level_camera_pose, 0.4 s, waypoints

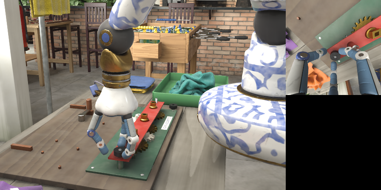R -57 321 623, -1 100 0, 98 1 18, 39, tips 0 -28 146, 24 11 145, -25 16 146. Base. Camera 397, 0 30 95, 100 0 0
R486580406499600500598501518039t500500500i500500500m500500500 B500500500

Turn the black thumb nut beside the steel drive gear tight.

R488569410499600500598501521045i504509501m500498500
